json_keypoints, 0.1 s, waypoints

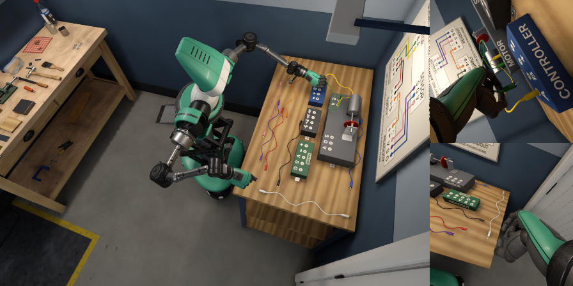R 415 -394 231, 1 35 -94, 100 -9 -3, 9, tips 17 30 106, 18 64 108, 6 43 74, -10 40 66, -22 39 59. L 682 387 120, 82 51 -24, -52 85 3, 0, tips 18 -38 106, 19 -52 107, 7 -45 63, -10 -43 56, -22 -41 51. Base. Camera 558 -827 1347, -26 43 -86, 93 34 -11
{"right": {"points": [413.9, -435.9, 343.7, 400.2, -392.9, 231.6, 428.9, -395.4, 230.8], "thumb": [17.3, 29.9, 106.3], "index": [17.7, 64.2, 107.7], "middle": [6.5, 43.2, 73.7], "ring": [-10.0, 40.1, 65.8], "little": [-21.6, 39.2, 59.3]}, "left": {"points": [583.2, 325.0, 149.0, 676.6, 395.2, 120.0, 687.1, 378.2, 119.5], "thumb": [17.6, -37.8, 106.1], "index": [19.5, -51.9, 107.5], "middle": [6.6, -44.9, 63.0], "ring": [-10.4, -43.1, 56.1], "little": [-22.0, -41.4, 50.6]}, "base": [0.0, 0.0, 0.000]}

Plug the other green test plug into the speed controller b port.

{"right": {"points": [414.0, -436.0, 343.6, 400.2, -393.0, 231.5, 429.0, -395.5, 230.8], "thumb": [17.3, 29.3, 106.4], "index": [17.0, 64.2, 107.6], "middle": [6.4, 43.2, 73.8], "ring": [-10.4, 40.0, 65.7], "little": [-20.9, 38.9, 58.6]}, "left": {"points": [583.3, 326.9, 139.7, 678.3, 396.4, 114.2, 688.8, 379.4, 114.7], "thumb": [18.6, -43.7, 103.3], "index": [20.0, -47.8, 105.6], "middle": [6.6, -44.9, 63.4], "ring": [-10.6, -42.4, 56.4], "little": [-20.9, -40.6, 52.1]}, "base": [0.0, 0.0, -0.001]}
